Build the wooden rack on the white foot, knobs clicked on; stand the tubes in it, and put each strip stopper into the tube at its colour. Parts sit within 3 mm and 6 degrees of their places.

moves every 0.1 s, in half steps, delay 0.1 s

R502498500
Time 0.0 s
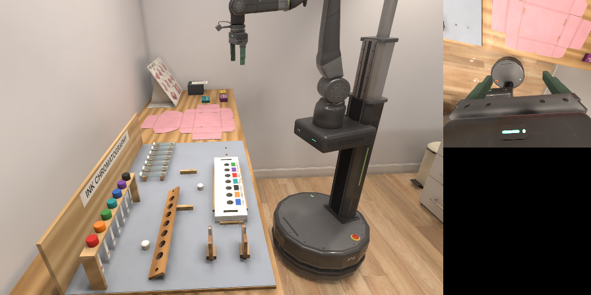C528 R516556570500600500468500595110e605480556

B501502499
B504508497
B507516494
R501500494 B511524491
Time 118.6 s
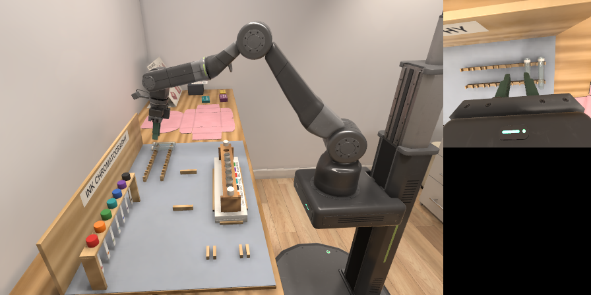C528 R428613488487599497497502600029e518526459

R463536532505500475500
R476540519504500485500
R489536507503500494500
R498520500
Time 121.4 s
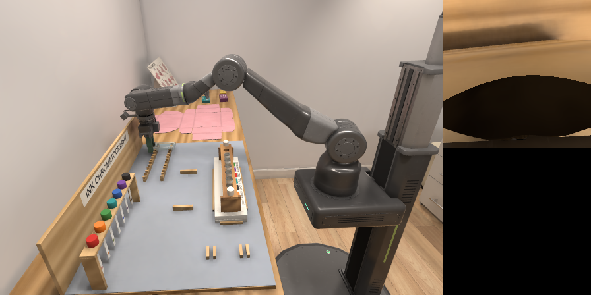C528 R422630493500600500497500600018e505545461

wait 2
R504478498
R507454495500500504500
R522436485497500512500
R539430473492500521500
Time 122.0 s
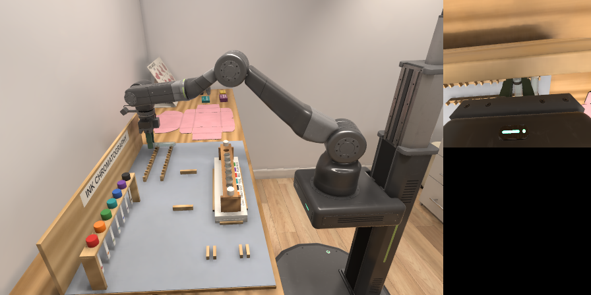C528 R424622491496600499497500600018e510537460

R548436466491502527500
R552450464494502531500
R554460464494500535500
R554462464496500535500
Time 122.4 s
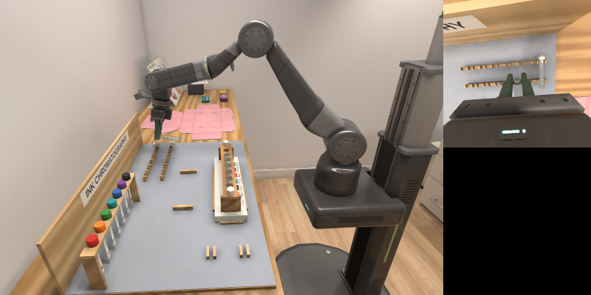C528 R435610484472596494497505600018e530515457

R554464466498502534500
R552464466500502536500
R553464468500502536500
R553466468502504534500
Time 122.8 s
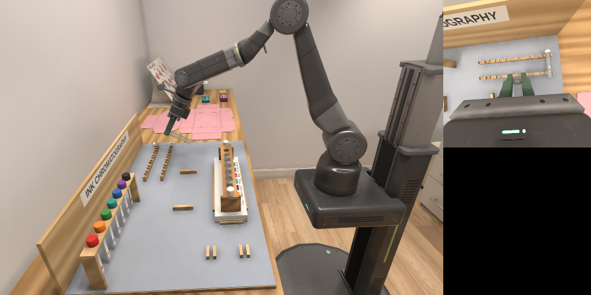C528 R446602476447584494497505600018e551502452

R551468468504504534500
R553468468504504536500
R555468469504506536500
R555466468506506534500
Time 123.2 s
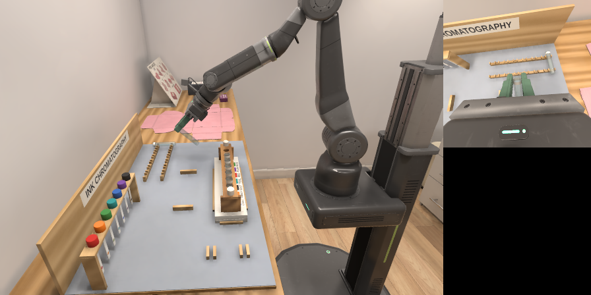C528 R458595469426567499500501600018e569495447

R557468467506508534500
R559470467504508536500
R558470465504508536500
R560468465504508536500
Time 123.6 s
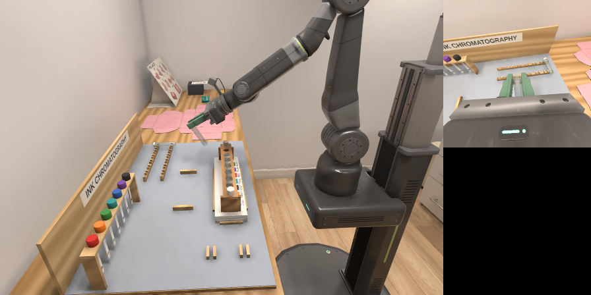C528 R471589462411545507507498600018e583492444

R564470464504508534500
R568470462504508534500
R572472459504506536500
R572476459502504536500
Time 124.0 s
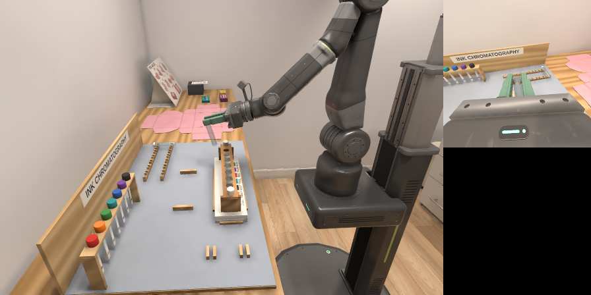C528 R486582453403520514513497599018e592491444

R564488462500502532500
R555502468501500526500
R534518478500498516500
R513528488
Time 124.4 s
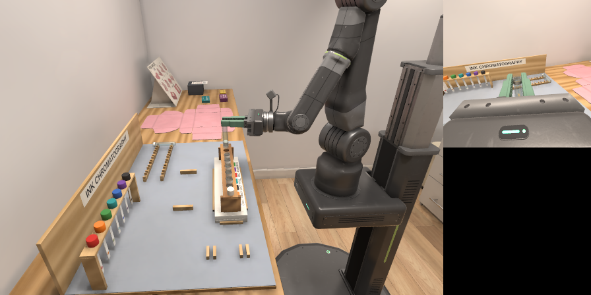C528 R498583447401501514514500599018e584492438

R502520496500500502500
hold
hold
R500500502
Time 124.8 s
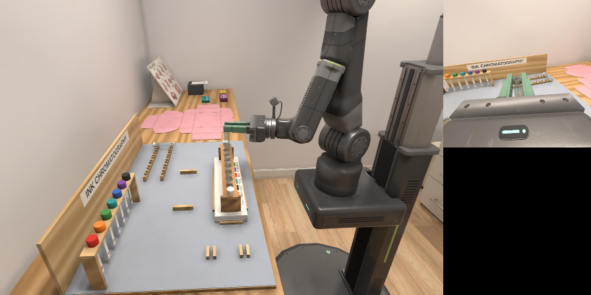C528 R499585446401500514514500599018e577494434

R500502502
R500510500
R500516500
R498522500
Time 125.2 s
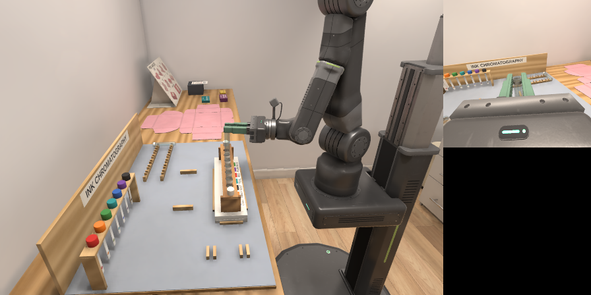C528 R499587446401500514514500599018e573495432

R500530500500500502500
R500546500
R500560500
R500556500
